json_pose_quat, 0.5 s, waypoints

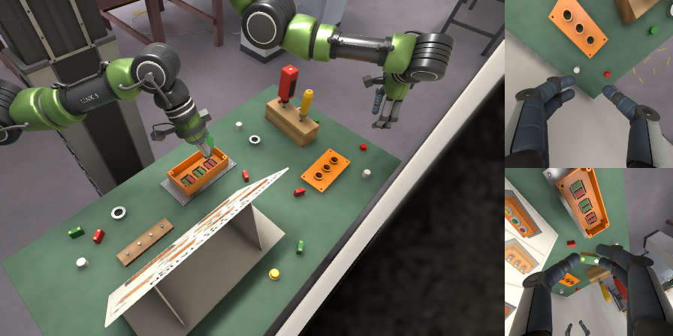R 337 85 1060, -15 40 -90, -89 34 30, 24, tips 0 -21 145, 12 18 146, -12 21 146. L 610 480 1067, 0 0 -100, -62 78 0, 40, tips 0 29 145, 12 -28 146, -12 -28 146. Base. Camera 736 -222 1604, -37 48 -79, 74 67 6
{"right": {"position": [0.337, 0.085, 1.060], "rotation": [0.046, -0.534, 0.816, 0.215], "gripper": 0.024, "thumb": [0.000, -0.021, 0.145], "index": [0.012, 0.018, 0.146], "middle": [-0.012, 0.021, 0.146]}, "left": {"position": [0.610, 0.480, 1.067], "rotation": [0.000, 0.328, -0.945, 0.000], "gripper": 0.040, "thumb": [0.000, 0.029, 0.145], "index": [0.012, -0.028, 0.146], "middle": [-0.012, -0.028, 0.146]}, "base": [0.000, 0.000, 0.000]}

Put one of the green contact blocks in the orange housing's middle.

{"right": {"position": [0.282, 0.088, 0.952], "rotation": [-0.121, -0.781, 0.608, -0.072], "gripper": 0.021, "thumb": [0.000, -0.020, 0.144], "middle": [-0.012, 0.018, 0.146]}}
